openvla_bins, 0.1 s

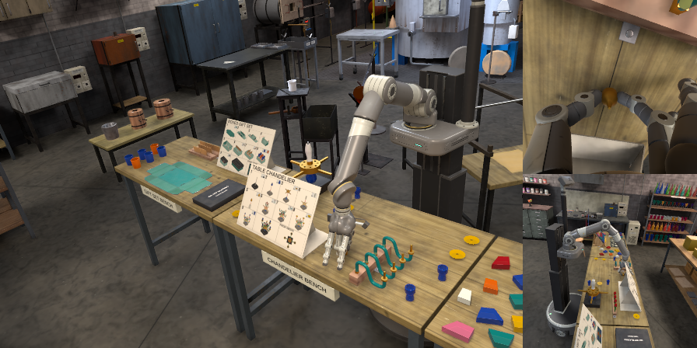R 332 303 1666, 12 90 42, -56 41 -72, 21, tips 0 -24 175, 30 109 169, 0 20 176, -30 110 169. Base. Camera 1958, -14 -88 -46

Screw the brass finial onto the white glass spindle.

128 127 127 128 128 128 10 128 128 128 128 126 129 128 128 128 128 128 128 128 128 128
